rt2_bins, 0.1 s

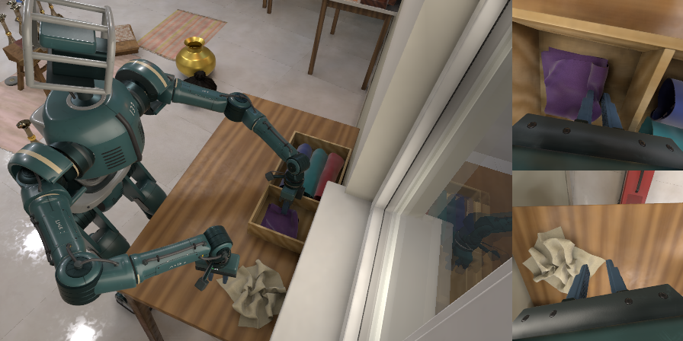R 509 -177 118, -1 0 -100, -98 -21 1, 31. L 596 195 28, 0 -21 -98, 1 98 -21, 16. Base. Camera 720 -558 1102, -21 62 -76, 92 39 6

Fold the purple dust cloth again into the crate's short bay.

0 128 128 128 128 128 128 183 128 129 129 128 128 128 219 128 128 128
